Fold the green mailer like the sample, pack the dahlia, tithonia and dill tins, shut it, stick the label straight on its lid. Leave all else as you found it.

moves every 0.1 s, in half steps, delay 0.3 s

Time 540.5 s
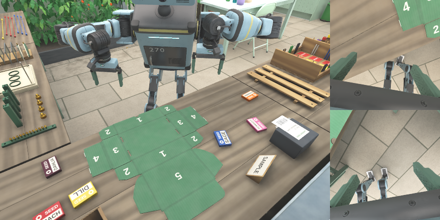C542 R435632443500600500401500511110e377589494 L550618449500600500401500512110e621576476

hold
R500496500 L500496500
R500484500e502510496 L500484500e499510492
R500468500e506510495 L498468500e496512486
R500458500498500500500e508496497 L498458500498500500500e495498489
R500448500e508484497 L500450500e493484493
R500442500e510480495 L500444502e491480493
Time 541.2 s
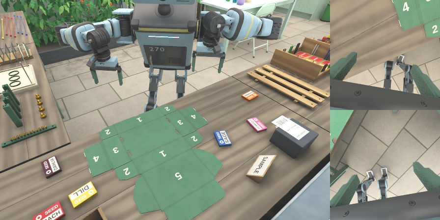C542 R435629443501600500401501511110e377589494 L551615449500600500401500512110e621577475

R500452500e510480497 L500452500e491480495
R500458500e508476499 L500458500e494478497
R500460500e508472501 L498458500e494474499
R500458500e508470501 L498456500e494470501
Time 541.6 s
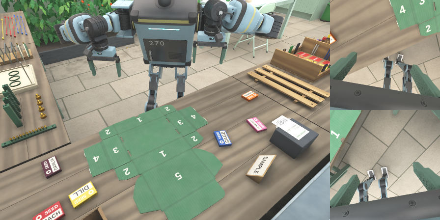C542 R434617443500600499401501511110e379587493 L551603449500600499401500512110e619574473

R500460500e508470503 L500460500e494470503
R500456500e510470503 L500456500e494470503
R500456500e510470503 L500458500e492472503
R500466500e511476505 L500464500e492478503
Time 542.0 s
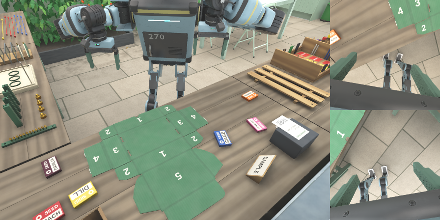C542 R434608443500600499401501511110e381581493 L550594449500600499401500511110e618569473

R500480500e511484507 L498478498e494484505
R500494500502500500500e511498505 Le494496503
R500504500e508510499 L500502498502500500500
R500504500
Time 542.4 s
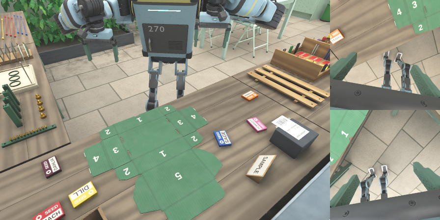C542 R434599443500600499401501511110e384574494 L550585449500600499401500511110e616562474

hold
L500496502
hold
B501499501
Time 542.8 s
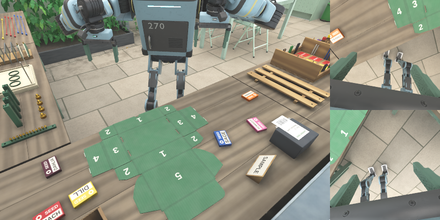C542 R435600443501600500401500511110e385575494 L550585448500600500401500511110e615563474

B503496505
B506491509
B509487514
L496498498 B511483518
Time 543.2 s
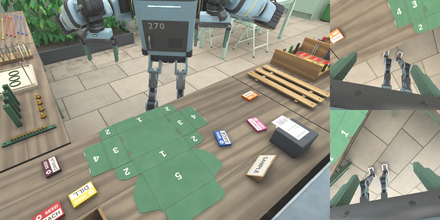C542 R435600443500600500401500510110e385575494 L551585449500600500401500511110e615563474

B514479522
B517475526
B519473529
B521470533
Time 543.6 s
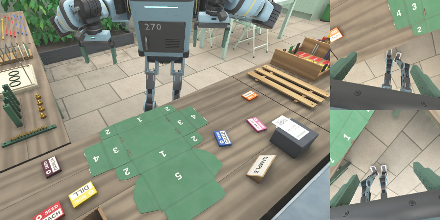C542 R434600436500600500400500506110e382575486 L549585447500600500400500506110e613563475

B522468535
B524466537
B525465538
B525464539
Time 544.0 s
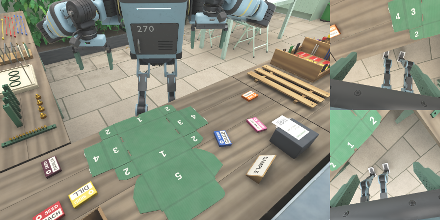C542 R432600423500600500400500496110e376575469 L546585444500600500400500497110e608563478

B525463539
B526463540
B525465539
B524466537
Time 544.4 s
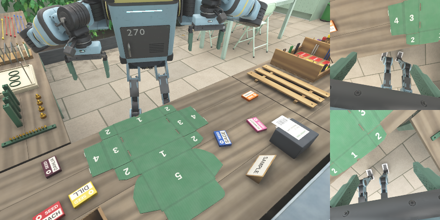C542 R432600406500600500401500485110e372575445 L543585441500600500401500485110e600562481

B523467535
B522469533
B520472531
B517475528
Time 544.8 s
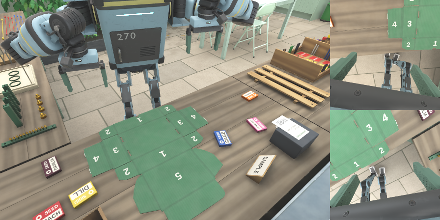C542 R435600388500600500404500473110e370575420 L540585436500600500404500474110e592562484

B515478524
B513481520
B510485515
B507489511
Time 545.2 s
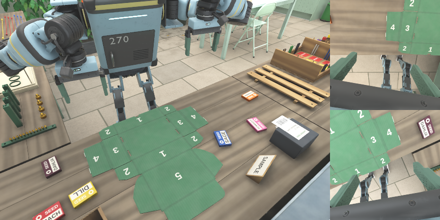C542 R438600375500600500407501464110e370575400 L539585433500600500406500465110e586562485

B504494507
hold
hold
hold
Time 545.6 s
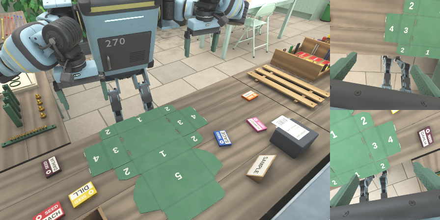C542 R440600369501600500408501460110e371575389 L538585431500600500408500461110e582562485

hold
hold
hold
hold
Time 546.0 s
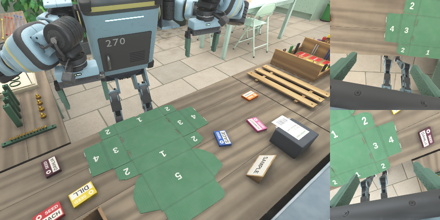C542 R440600369500600500408500460110e372575389 L538585431500600500408500461110e582562485

R522524499498474495500e496492500 L504542476500498500477e501492503
R543550497496448489500e496486498 L509584449500494500460e500488500
R551560494495440487500e503502499 L515600439500494500462e495508487
R551556494496440485500e511520500 L514598436500494500460e489530476
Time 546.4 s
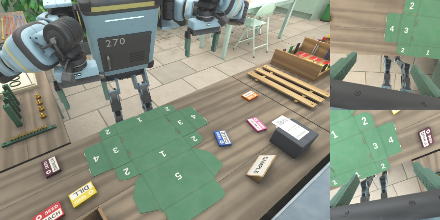C542 R442602369502600500412502453110e371574389 L538588429500600500408500460102e582562485

R552556496496438485500 L512598438498494499468e485540469
R550558495495438487500 L511598439498494499460e483542469
R551558498495440487500 L511600439498494499500e479544467
R552556496495440487500 L511598439498494499470e475542463
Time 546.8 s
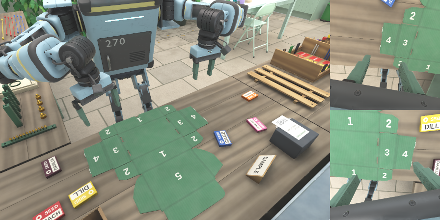C542 R451613368511599499437507422110e372575389 L541607417500600501410500456051e581564482

R550556495495440487500 L512598438498494499500e469542460
R549558497496440485500 L512600438e465544459
R550556495496438485500 L512598438498496499500e459544458
R550558495495438487500 L509590443e457542459
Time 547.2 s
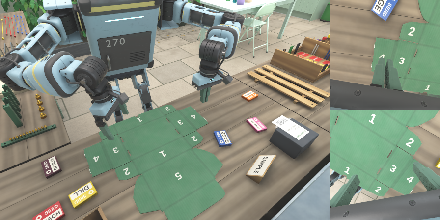C542 R463626367521598503480508402110e378582389 L543629404500600500412500452000e576573475

R550556495495440487500 L507556464e470524474
R551558498497442488500
R551554498496460489500 L501502498
R546552498498480495500
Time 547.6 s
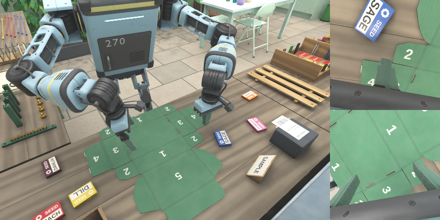C542 R474638366528595512526504404110e386588390 L545648392500600501413500450000e567582465

R527534499498492499500
R510510498498498499500
hold
hold
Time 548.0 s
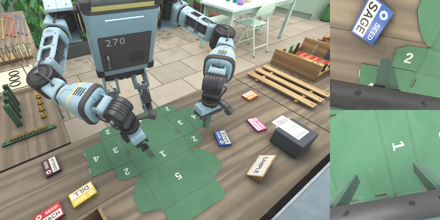C542 R484650366529594518551501414110e400594392 L546650391500600500413500450000e566583464

R499526502 L500528500
R498554504 L499556502
R498558504 L499560502
R500540500 L500544500
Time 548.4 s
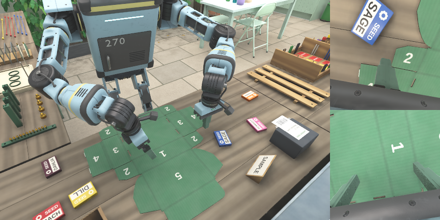C542 R484651366530594517550500414110e400594392 L546650391500600500413500450000e566583464

R499522502 L500524500
hold
hold
L485510494
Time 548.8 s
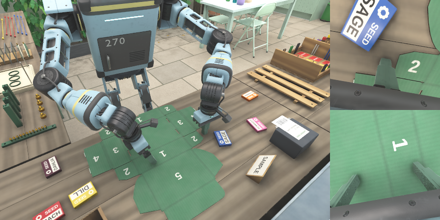C542 R484659366530594517550500414110e401598394 L546660391500600499413500450000e564589464

L473504486
L470500483
L482498490
L495492496
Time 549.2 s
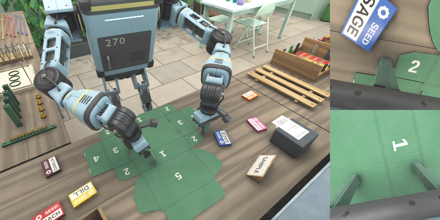C542 R484659366530594517550500414110e401598394 L545660391501600500414501450000e563589464

L495486496
L492478492
L491472492
L487466490e502478494
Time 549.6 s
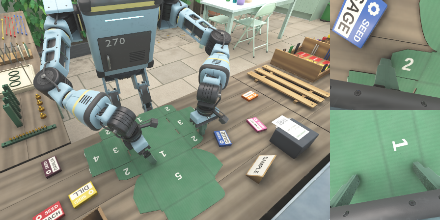C542 R484659366530594517550500414110e401598394 L542659390501600500413501450000e562589462

L487470490
L497496497499500502500
L507526503
L509538504
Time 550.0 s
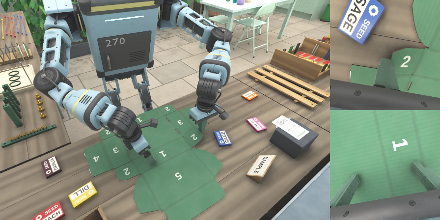C542 R484659366530594517550500414110e401598394 L541652389501600500414501450000e562585461

L506532501
L499514497
L494492493
L489472491
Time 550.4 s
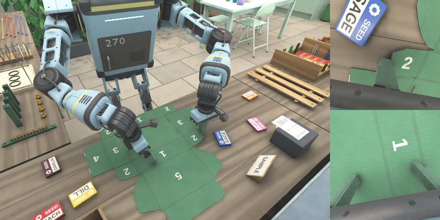C542 R484659366530594517550500414110e401598394 L542658390500600500414500450000e562587462

L481460488
L469454480
L457456473
L440466463e466480463
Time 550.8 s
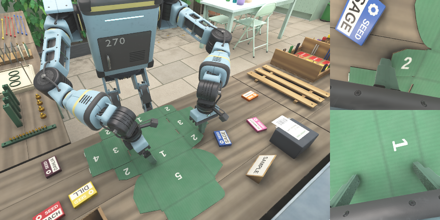C542 R484659366530594517550500414110e401598394 L541655389501600500414501449000e562587462

L428480456
L433496458
L442506462
L451524468
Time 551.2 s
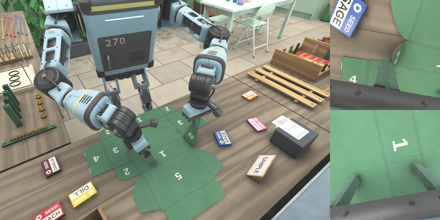C542 R484659366530594517550500414110e401598394 L531646384500600500413500450000e558583456

L454538469
L466548477
L479548484498500499500
L491532492
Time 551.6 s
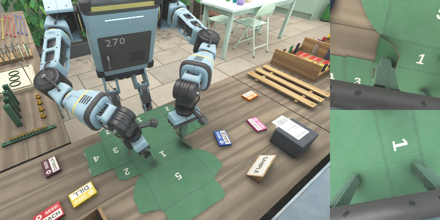C542 R484659366530594517550500414110e401598394 L519649376500600500414500450000e546584448

L496508498
L495478517
L488456538502504501500e552476520
L477458553502524501500e554476521
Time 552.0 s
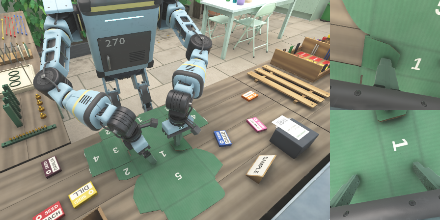C542 R484659366530594517550500414110e401598394 L514657374501600500414500450000e538588445

L465472561502544501500
L457488564502558501500
L455498563502566501500
L453504563502568501500
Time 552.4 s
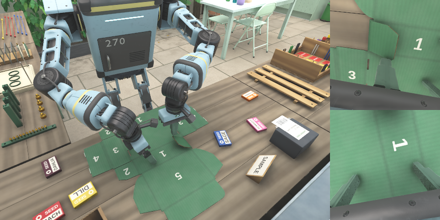C542 R484659366530594517550500414110e401598394 L510648383500600500408500461000e546584449

L453504563502568501500e512496507
L451504562502568501500
L450504559502570501500
L448506556503568499500
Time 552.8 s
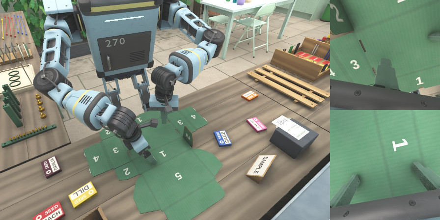C542 R484659366530594517550500414110e401599394 L500647397500600499400500509000e552585452

L444506554503568499500
L441510551502568501500e480498487
L443518545502564501500
L454536535500544500500
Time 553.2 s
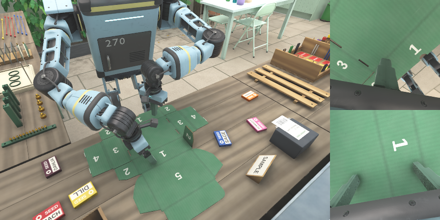C542 R484659366530594517550500414110e401598394 L489648410500600500419501558000e552585453

L467554525500524500500
L482550512
L497538503
L501520498
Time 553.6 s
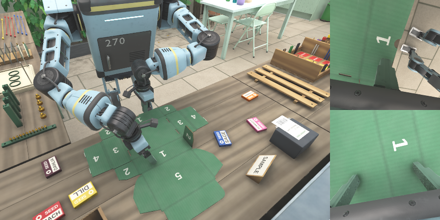C542 R484659366530594517550500414110e401598394 L477655420500600500449501586000e546588450

hold
L503516499502500501500
hold
hold
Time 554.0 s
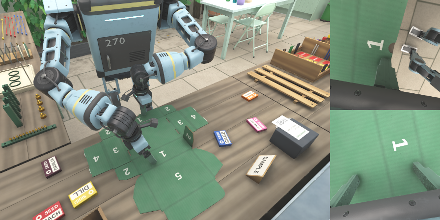C542 R484659366530594517550500414110e401598394 L476659420500600499450501587000e545590450

L502502501
L497490507
L487490525
L479496539
L484510528
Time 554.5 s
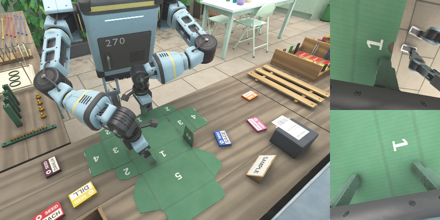C542 R484659366530594517550500414110e401598394 L476659421500600500450500587000e545590450

L496516505e496502498
L507512488
L514504478
L511500481
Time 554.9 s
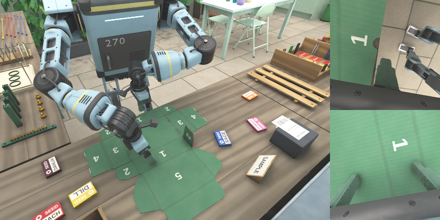C542 R484659366530594517550500414110e401598394 L472659427500600500450500587000e545591450

L505496489
L506492487
L506486487
L508476486
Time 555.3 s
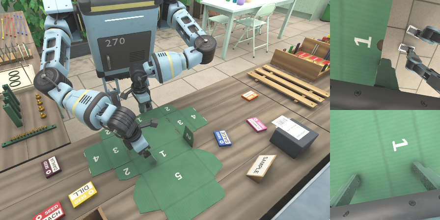C542 R484659366530594517550500414110e401598394 L473660425500600501450499587000e545591450

L507470490
L506470485
L507470483
L501494494
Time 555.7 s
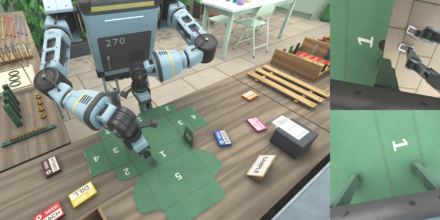C542 R484659366530594517550500413110e401598394 L474656424500600501450499587000e546589450

L496522505
L495536507
L496534505496500498500
L500516500485500494500
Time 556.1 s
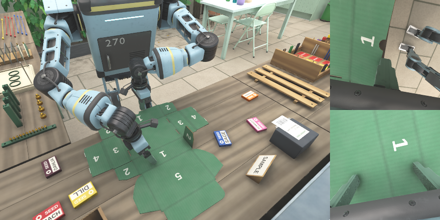C542 R484659366530594517550500413110e401598394 L474653423500600500450500587000e546587449

L505496493474500484500
L509476484464500478500e483470479
L513462475458500475500
L521454461463500480500
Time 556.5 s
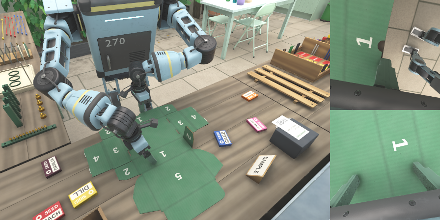C542 R484659366530594517550500413110e401598394 L474658424504600492450508586000e545591450

L529454447473500486500
R498522504 L536464433486500492500
L536480437
L534496443
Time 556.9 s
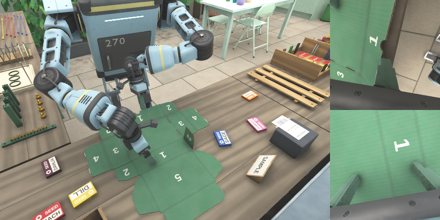C542 R484659366530594517550500413109e401598394 L477650420519592467454538580000e541584446

L531512448
L526522455e507500503
L520524465497500501500
L511514481
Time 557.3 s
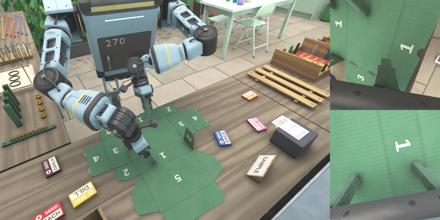C542 R484659366530594517550500413109e401598394 L484647407521591464455542579000e544579446

L502504501
L484496543
L471494583504500502500
L475494603517500507500e511506509
